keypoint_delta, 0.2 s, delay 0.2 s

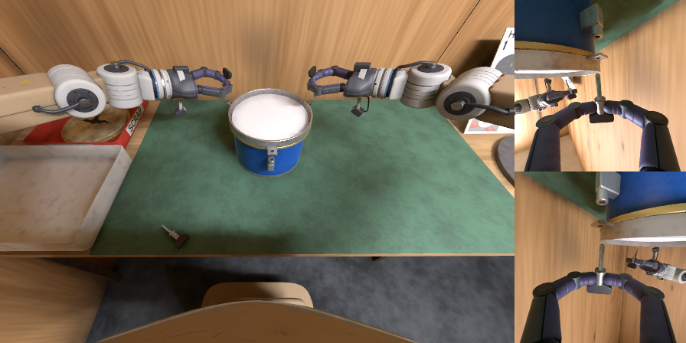R 135 276 496, -82 23 52, -53 1 -85, 6, tips 0 -12 130, 0 11 130. L -73 279 492, 83 24 51, -52 -3 85, 7, tips 0 12 130, 0 -11 130. Base. Head 0 53. Camera 484, 0 80 59, 100 0 0

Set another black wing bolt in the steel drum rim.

R496533505491446498498446509t500502498i500495498 L511531508510446498503445510t500497499i500504498 B500500500 E501500
